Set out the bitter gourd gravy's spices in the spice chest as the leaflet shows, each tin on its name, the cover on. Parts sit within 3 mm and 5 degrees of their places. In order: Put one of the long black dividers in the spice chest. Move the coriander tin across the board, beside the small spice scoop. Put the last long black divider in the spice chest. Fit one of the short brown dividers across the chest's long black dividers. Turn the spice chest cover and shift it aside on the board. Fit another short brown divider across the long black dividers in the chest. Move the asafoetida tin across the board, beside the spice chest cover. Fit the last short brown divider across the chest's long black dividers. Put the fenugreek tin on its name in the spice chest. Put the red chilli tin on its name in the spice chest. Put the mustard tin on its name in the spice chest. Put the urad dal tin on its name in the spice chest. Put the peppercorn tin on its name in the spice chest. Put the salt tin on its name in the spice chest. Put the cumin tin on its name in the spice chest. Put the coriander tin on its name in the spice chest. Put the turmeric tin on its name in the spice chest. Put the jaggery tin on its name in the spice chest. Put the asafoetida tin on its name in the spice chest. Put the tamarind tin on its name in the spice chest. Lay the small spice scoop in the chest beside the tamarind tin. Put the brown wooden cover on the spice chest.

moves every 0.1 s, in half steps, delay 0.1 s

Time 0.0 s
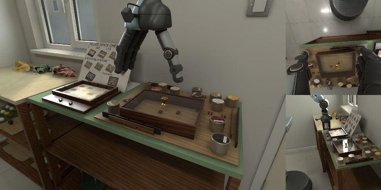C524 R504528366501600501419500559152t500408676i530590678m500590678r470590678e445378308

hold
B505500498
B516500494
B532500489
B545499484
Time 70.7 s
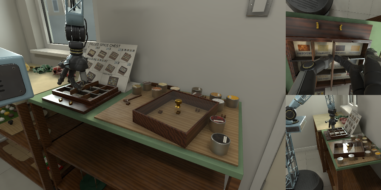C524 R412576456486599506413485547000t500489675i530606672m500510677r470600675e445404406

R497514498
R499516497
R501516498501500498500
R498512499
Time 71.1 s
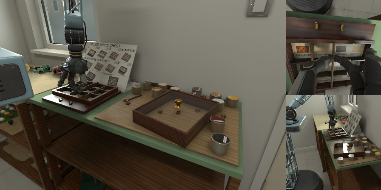C524 R412579456487599508413485548000t500489675i530606672m500510677r470600675e441405409

R498506499
hold
hold
R500500500
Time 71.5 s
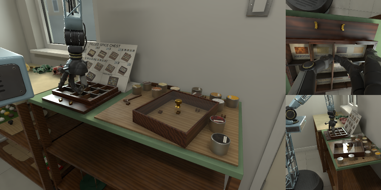C524 R412580456488599508413486548000t500489675i530606672m500510677r470600675e440406410

hold
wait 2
R500502500
R500506500t500522489i500501499m500466479
Rt500508497i500501500m500487495
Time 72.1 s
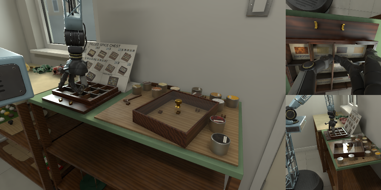C524 R412581456488599508413486548000t500489675i530606672m500510677r470600675e440406410

R500502500t500499500i500501500m500499500
Rm500501500
R500502500t500499499
Rm500500499
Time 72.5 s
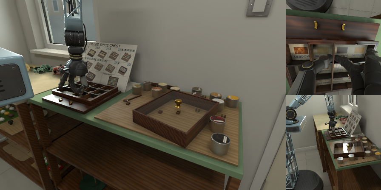C524 R412581456488599508413486548002t500487675i530606672m500512678r470600675e440406411

Rt500497499m500502499
Rt500496500m500503499
Rt500496500
R500490500t500498501i500507495m500503501r500508495
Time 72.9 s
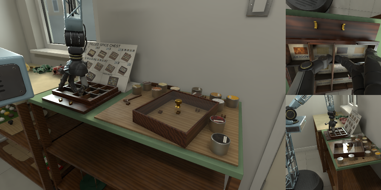C524 R412582456488599508413486548007t500484675i530605672m500514677r470600675e440407411

R501476498t500498501m500502501r500514491
R505450496i500513490r500515490
R515428493t500498500i500511492m500502500r500515489
R547430481500504500500t500495500m500505500r500512491
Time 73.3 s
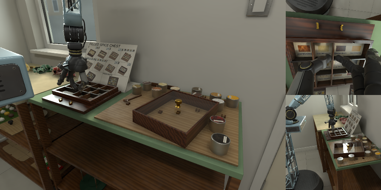C524 R413572455488599509413486547012t500481675i530612667m500517678r470615665e442400403

R587450465498508499500t500491500i500513489m500509500r500509493
R614476454498512499500t500489500i500509492m500511500
R621490452497512498500t500488500i500505496m500512500
R621498452497512498500t500488500i500505496m500511500r500501499
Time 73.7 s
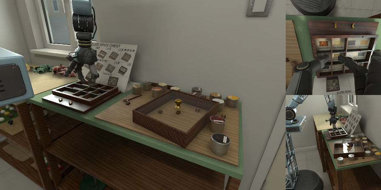C524 R431565448490599509416487553030t500473675i530620661m500526678r470624658e451394393

R623500456497512498500t500488500m500511500
R628500466497512498500t500488500m500511500
R627498481497512498500t500490500m500509500
R626500500497514498500
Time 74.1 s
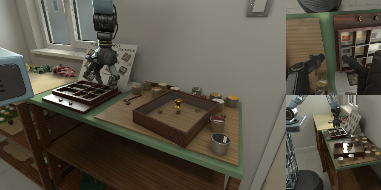C524 R461565440492599507421489561059t500458676i530623659m500541678r470623658e470395379

R630500516497514498500
R626498536498514496500
R617498552498514496500
R609498568498512496500
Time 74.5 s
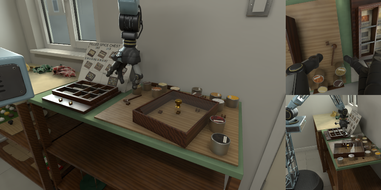C524 R487564446494600506428491569065t500455676i530623659m500543678r470623658e481401376

R606500578498512496500
R603500583498512496500
R599500585498512496500
R599500585498512496500
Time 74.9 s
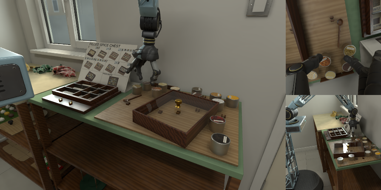C524 R507564461496600504433494574065t500455676i530623659m500543678r470623658e487410380

R599500585498512496500
R585508573498510496500
R568520559499508497500
R541526536
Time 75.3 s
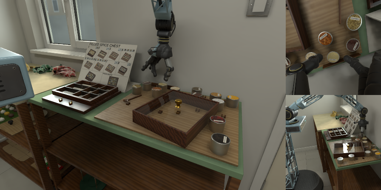C524 R528566478497600502440496580065t500455676i530623659m500543678r470623658e493429391

R516526516
R501516503
R500508500
R502504501
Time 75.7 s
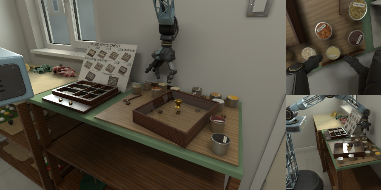C524 R530570481498600503440496580065t500455676i530623659m500543678r470623658e494433393

R500504500
hold
hold
R498506499
